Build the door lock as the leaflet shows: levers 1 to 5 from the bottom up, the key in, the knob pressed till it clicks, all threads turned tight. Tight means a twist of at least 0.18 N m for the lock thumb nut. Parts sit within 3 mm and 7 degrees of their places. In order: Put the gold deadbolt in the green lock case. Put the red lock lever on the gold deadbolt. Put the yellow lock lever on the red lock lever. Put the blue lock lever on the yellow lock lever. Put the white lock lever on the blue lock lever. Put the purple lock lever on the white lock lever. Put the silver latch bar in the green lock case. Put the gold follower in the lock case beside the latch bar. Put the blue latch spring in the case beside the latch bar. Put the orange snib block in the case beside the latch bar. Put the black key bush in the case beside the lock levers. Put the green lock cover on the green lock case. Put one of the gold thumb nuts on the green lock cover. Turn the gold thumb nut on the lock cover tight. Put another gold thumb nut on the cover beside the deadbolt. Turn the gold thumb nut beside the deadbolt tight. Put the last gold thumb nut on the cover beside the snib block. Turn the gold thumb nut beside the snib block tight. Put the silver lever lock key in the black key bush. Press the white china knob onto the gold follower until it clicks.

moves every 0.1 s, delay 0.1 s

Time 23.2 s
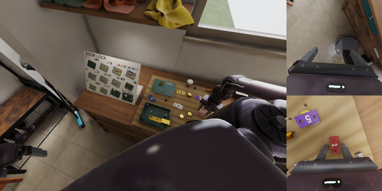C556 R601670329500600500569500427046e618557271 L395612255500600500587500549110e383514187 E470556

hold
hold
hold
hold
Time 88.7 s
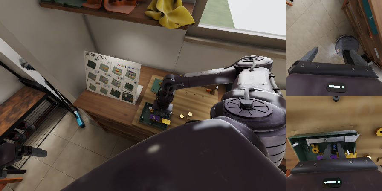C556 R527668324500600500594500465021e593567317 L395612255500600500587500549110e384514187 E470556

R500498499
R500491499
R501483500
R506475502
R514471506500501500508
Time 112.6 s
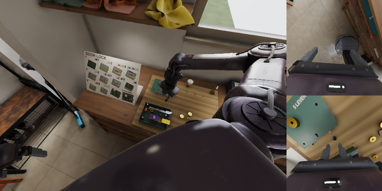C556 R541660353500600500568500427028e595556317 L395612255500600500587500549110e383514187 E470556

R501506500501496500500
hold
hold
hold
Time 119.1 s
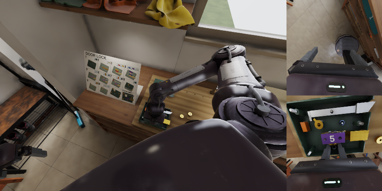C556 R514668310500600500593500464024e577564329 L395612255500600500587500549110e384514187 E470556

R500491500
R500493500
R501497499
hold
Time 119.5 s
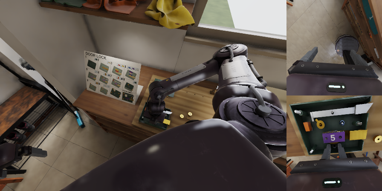C556 R514665310500600500593500464024e578563329 L395612255500600500587500549110e384514187 E470556

R501500500500500500485
hold
hold
hold
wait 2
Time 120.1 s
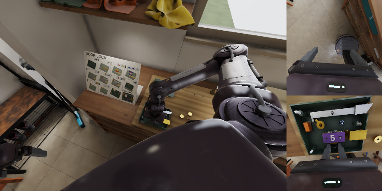C556 R514665310500600500593500464024e578563329 L395612255500600500587500549110e384514187 E470556

hold
hold
hold
R501501499
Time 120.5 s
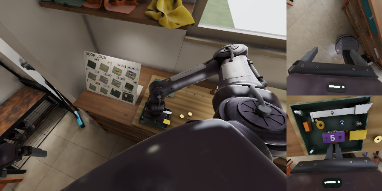C556 R514665310500600500593500464007e578563329 L395612255500600500587500549110e384514187 E470556

R500504499
R500507499
R501508499
R501510499
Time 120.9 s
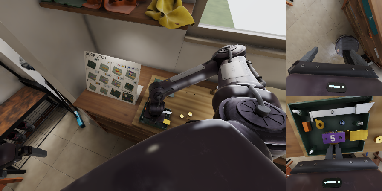C556 R514667311500600500593500464007e577564329 L395612255500600500587500549110e384514187 E470556

R501513499
R501514499
R501513499
R501508499
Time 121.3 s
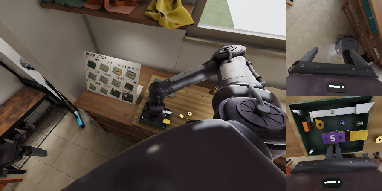C556 R514667311500600500593500464007e577564330 L395612255500600500587500549110e383514188 E470556

R501502499
R501501499
hold
hold
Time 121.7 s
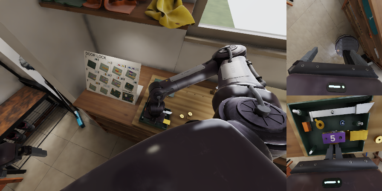C556 R514666310501600500593499464007e578564329 L395612255500600500587500549110e384514187 E470556

hold
R501492499
R501483501500501500536
R504478514501502500500
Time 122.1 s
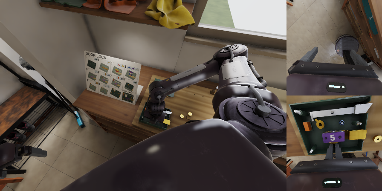C556 R514663311500600500593500464007e579562328 L395612255500600500587500549110e384514186 E470556

R508479527500503500500
R511487539500505500500
R513495548500506500500
R514499552500507500500
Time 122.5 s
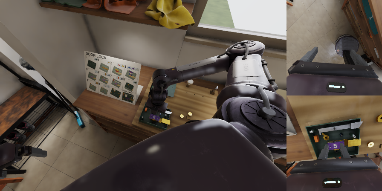C556 R519657327500600500590500457043e585558325 L395612255500600500587500549110e384514187 E470556

R514500552500508500500
R513500551500508500500e498494502
R513499551501508500500
R513499552501508500500
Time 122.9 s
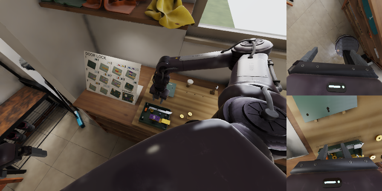C556 R525657350500600500585500447043e586555325 L395612255500600500587500549110e384514186 E470556

R513499551500508500500
R513499551501508500500
R513500551501507500500
R514500550501507500500
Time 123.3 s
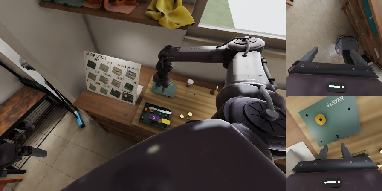C556 R531657373500600499578500437043e580556328 L395612255500600500587500549110e384514186 E470556

R513500546501506500500
R509503535501504500500
R506505522
R504503510500501500500
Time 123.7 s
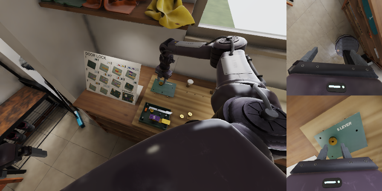C556 R535659389500600500574500432043e571558332 L395612254500600500587500549110e384514186 E470556

hold
hold
hold
hold
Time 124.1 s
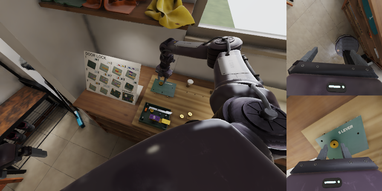C556 R536659390500600500573500432043e570558332 L395612254500600500587500549110e384514186 E470556

R500500499
R500503499
R499508498
R499512498
R500513499
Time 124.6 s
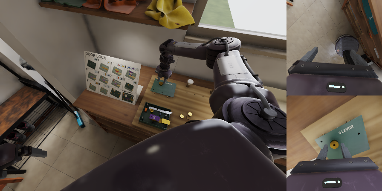C556 R536662390500600500573500432043e569560333 L395612254500600500587500549110e384514186 E470556

R500511499
R500507499
R501504498
hold
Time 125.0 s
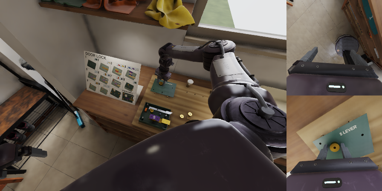C556 R536666390500600500573500432043e568562333 L395612254500600500587500549110e384514186 E470556

hold
hold
R500499499500500500476
hold
R500499499
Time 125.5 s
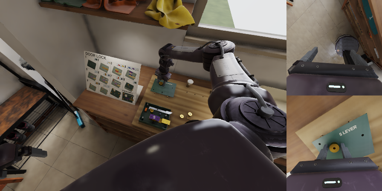C556 R536667390500600500573500432043e568562333 L395612254500600500587500549110e384514186 E470556

hold
hold
hold
hold
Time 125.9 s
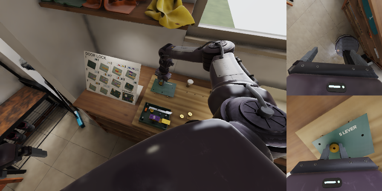C556 R536667390500600499573500432029e568562333 L395612254500600500587500549110e384514186 E470556

hold
R500495499
R500488498
R498478492e508486498
R495471481
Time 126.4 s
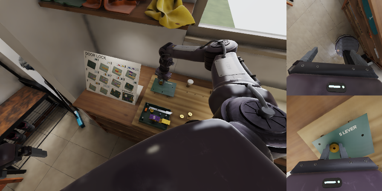C556 R535663388500600500573500432030e571559331 L395612254500600500587500549110e384514185 E470556

R490470469
R486477459
R484485454
R484492452
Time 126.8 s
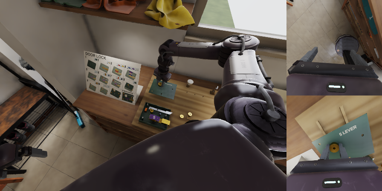C556 R529654373500600501573501432030e581555328 L395612254500600500587500549110e384514186 E470556

R484495452
R484497452
R484498452
R484498452
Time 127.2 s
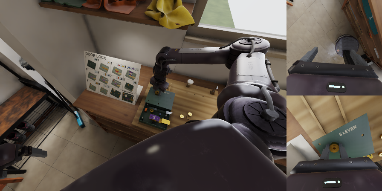C556 R522653352500600500573501432030e585556325 L395612254500600500587500549110e384514186 E470556

R484497452e494502503
R485498453e491500505
R487500462
R492503474
